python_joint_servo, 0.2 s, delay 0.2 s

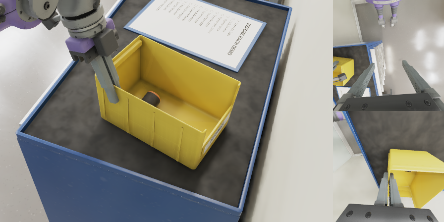R joints 11 12 87 -19 83 96, 457 -346 1061, -6 -34 -94, 97 -24 2, 3. L joints -26 16 51 -3 83 26, 414 -19 1234, 0 0 -100, 0 100 0, 80. Torso joints 288. Camera 17 -569 1591, 63 17 -76, 34 -94 6
right.servo_j([0.184, 0.209, 1.522, -0.329, 1.447, 1.678])
right.gripper.move(0.003)
left.servo_j([-0.458, 0.282, 0.890, -0.058, 1.447, 0.460])
left.gripper.move(0.080)
torso.move(0.288)

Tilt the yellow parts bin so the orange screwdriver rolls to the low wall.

right.servo_j([0.196, 0.205, 1.499, -0.309, 1.439, 1.665])
right.gripper.move(0.000)
left.servo_j([-0.458, 0.281, 0.890, -0.058, 1.447, 0.460])
